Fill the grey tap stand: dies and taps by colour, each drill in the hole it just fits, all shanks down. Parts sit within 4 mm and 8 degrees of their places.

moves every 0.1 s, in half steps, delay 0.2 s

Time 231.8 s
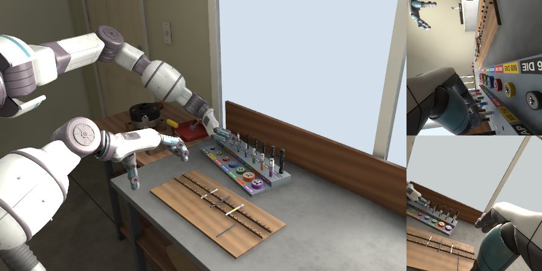C526 R463626469526592530583463542119t521486652i530630654m506630654e371611342 L526675599586546480515515598000t522452653i525429655m509445580e398581644

L500504500
hold
L500504500
L500504500
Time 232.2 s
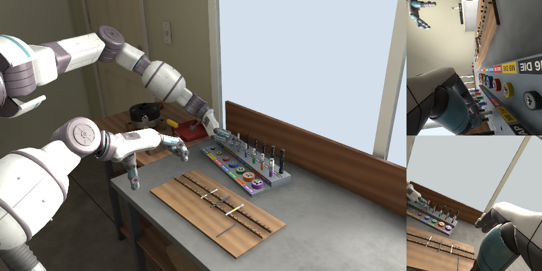C526 R463626469526592530583463542119t521486652i530630654m506630654e371611342 L526676599586546480515515598000t522453653i525430655m509445580e398581644

L500508500
L500510500
L500512500
L500510500
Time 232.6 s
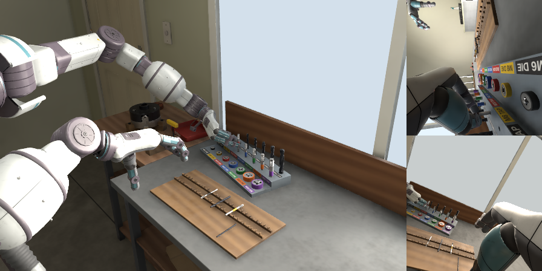C526 R463626469526592529583463542119t521486652i530630654m506630654e371611342 L526677599586546479515515598000t522453653i525430655m509445580e399582644

L500510500
L500512500
L500512500
L500512500
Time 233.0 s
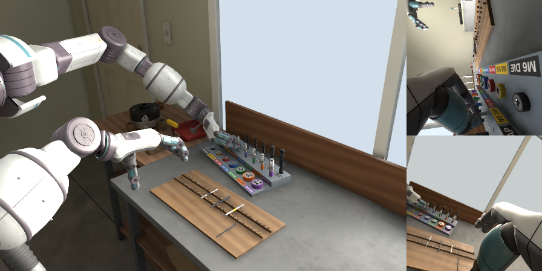C526 R463626469526592529583463542119t521486652i530630654m506630654e371611342 L526679599586546479515515598000t522453653i525430655m509445580e401582643

L500512500
L500510500
hold
L500500500
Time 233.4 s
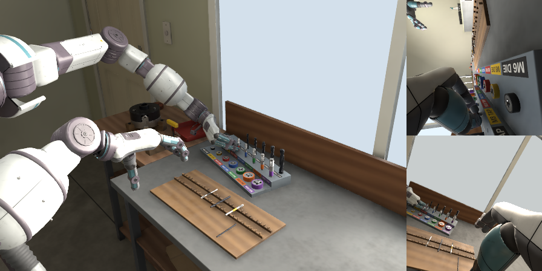C526 R463626469526592529583463542119t521486652i530630654m506630654e371611342 L526682599586546479515515598000t522453653i525430655m509445580e403582642

hold
hold
Lt500497499i500503499
Lt499500500i500501500
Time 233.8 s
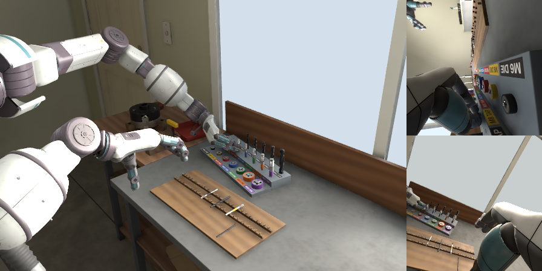C526 R463626469526592530583463542119t521486652i530630654m506630654e371611342 L526682599586546480515515598000t522453653i525430655m509445580e403582642

Lt500501500i500499500
Li500499500
Lt501501500i500499500
Lt501501500i500498500
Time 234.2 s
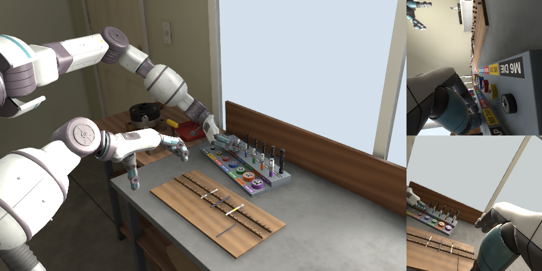C526 R463626469526592530583463542119t521486652i530630654m506630654e371611342 L526682599586546480515515598000t521454653i524429655m509445580e403582642

Lt501503500i500496500
Lt500503500i500497500
Li500499500
hold
